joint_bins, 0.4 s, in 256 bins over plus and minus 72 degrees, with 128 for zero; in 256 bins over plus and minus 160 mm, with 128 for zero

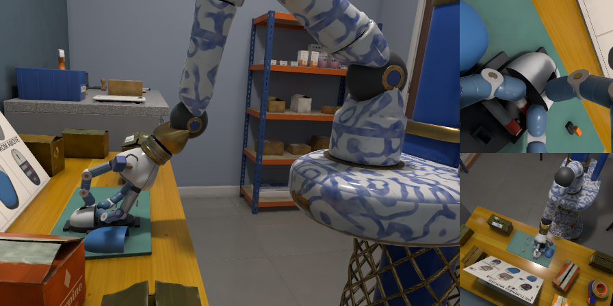R joints 7 46 -8 123 -19 -35 73, 590 -108 42, 70 -5 -71, 29 -89 35, 19, tips 0 -18 132, 15 8 132, -14 8 132. Torso joints 513. Base. Camera 565 529 312, -35 -91 -23, -94 35 6

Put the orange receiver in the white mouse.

136 119 131 127 117 137 132 42 128 127 128 129 129 128 127 129 128 128 128 128 128
